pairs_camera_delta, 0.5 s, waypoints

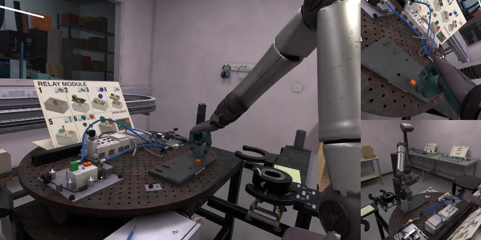R 69 118 797, -4 94 34, -83 -22 51, 11, tips 15 28 124, 15 66 125, 6 43 74, -10 40 66, -22 39 59. Base. Camera 1237, 9 -97 -21

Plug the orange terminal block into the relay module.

position x=-4 y=+28 z=+5 rotation rx=+0.1 ry=-0.5 rz=-0.1 grip=-1 thumb thumb_x=+0 thumb_y=+0 thumb_z=+0 index index_x=+0 index_y=+0 index_z=+0 middle middle_x=+0 middle_y=+0 middle_z=+0 ring ring_x=+0 ring_y=+0 ring_z=-1 little little_x=+0 little_y=+0 little_z=+0
